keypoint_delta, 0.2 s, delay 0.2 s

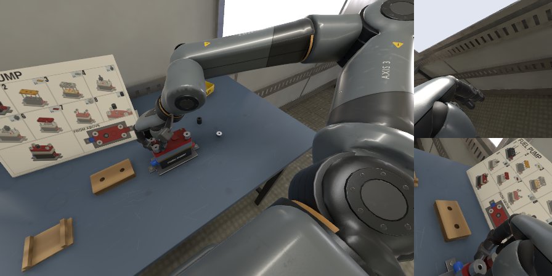R -145 346 280, -1 100 0, -95 -1 32, 5, tips 16 32 123, 25 62 124, 6 45 63, -14 42 56. L -620 274 -150, -1 100 0, 97 1 -23, 96, tips 17 13 122, 29 -106 123, 6 -107 125, -18 -107 121. Base. Camera 1285, 0 74 67, 100 0 0

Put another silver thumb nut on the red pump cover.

R499501500494500492512501503t505524491i498477490m500500500r500500500 L500500500 B500500500
